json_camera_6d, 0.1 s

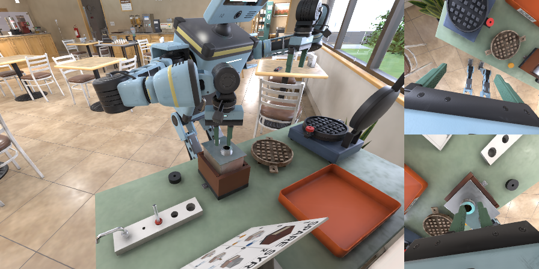R 68 23 600, 3 84 54, -100 0 6, 28. L 410 -299 805, 4 84 54, -75 38 -54, 110. Base. Camera 555, -3 -84 -54
{"right": {"position": [0.068, 0.023, 0.600], "rotation": [-0.049, 0.540, -0.840, -0.998, 0.001, 0.059], "gripper": 0.028}, "left": {"position": [0.410, -0.299, 0.805], "rotation": [0.663, 0.387, -0.641, -0.748, 0.384, -0.542], "gripper": 0.110}, "base": [0.000, 0.000, 0.000]}

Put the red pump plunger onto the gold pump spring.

{"right": {"position": [0.027, 0.039, 0.573], "rotation": [-0.050, 0.540, -0.840, -0.998, 0.001, 0.060], "gripper": 0.028}, "left": {"position": [0.409, -0.299, 0.804], "rotation": [0.663, 0.387, -0.641, -0.748, 0.385, -0.541], "gripper": 0.110}, "base": [0.000, 0.000, 0.000]}
